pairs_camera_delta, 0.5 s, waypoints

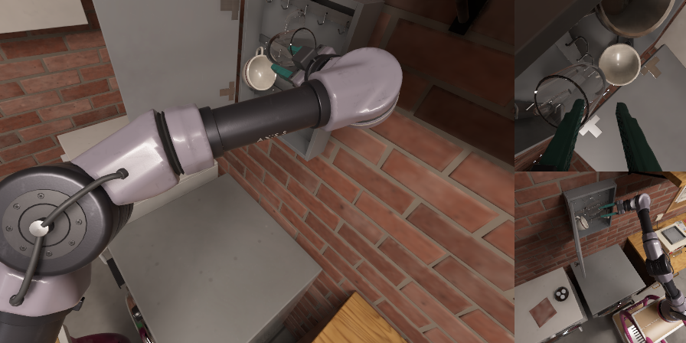R 59 -236 537, -35 -52 78, -71 69 14, 40. Camera 903, 11 -68 -72

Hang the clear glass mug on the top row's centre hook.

position x=-7 y=+60 z=-84 rotation rx=+0.1 ry=+0.0 rz=+0.1 grip=+16
